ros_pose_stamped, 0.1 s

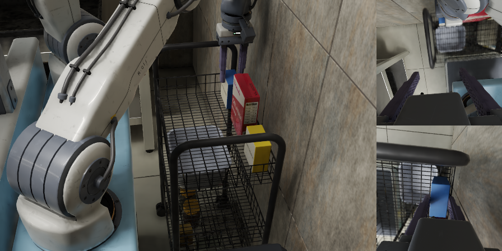R 624 270 581, 0 0 -100, 100 0 0, 34. L 492 314 788, 0 0 -100, 0 -100 0, 80. Camera 384 -595 1129, 12 78 -62, 99 -15 0
right_pose: {position: {x: 0.6240, y: 0.2702, z: 0.5808}, orientation: {x: -0.707, y: -0.707, z: 0.003, w: 0.001}}
right_gripper: {position: 0.0338}
left_pose: {position: {x: 0.4916, y: 0.3145, z: 0.7879}, orientation: {x: 1.000, y: 0.000, z: 0.000, w: 0.000}}
left_gripper: {position: 0.0800}

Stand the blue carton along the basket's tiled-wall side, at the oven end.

right_pose: {position: {x: 0.6291, y: 0.2701, z: 0.5726}, orientation: {x: -0.706, y: -0.708, z: 0.002, w: 0.001}}
right_gripper: {position: 0.0283}
left_pose: {position: {x: 0.4915, y: 0.3144, z: 0.7880}, orientation: {x: 1.000, y: 0.000, z: 0.000, w: 0.000}}
